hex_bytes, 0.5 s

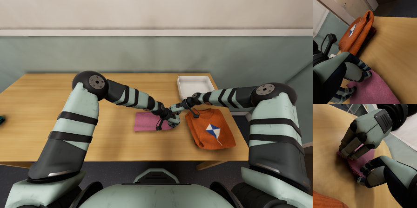R 112 604 372, -13 99 1, -99 -13 2, 16, tips 13 24 104, 18 53 105, 3 52 105, -11 51 103. L 103 596 289, 0 100 -1, -100 0 -4, 0, tips 11 -30 104, 16 -42 105, 4 -43 106, -11 -39 103. Base. Head 0 52. Camera 618, 0 79 61, 100 0 0

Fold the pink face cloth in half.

7FF83B80F800800800FFF7FA85F7F98027B98018017B37F980B7927F6800800800800800800FFF800800800800800800800800800800800800800800800800800
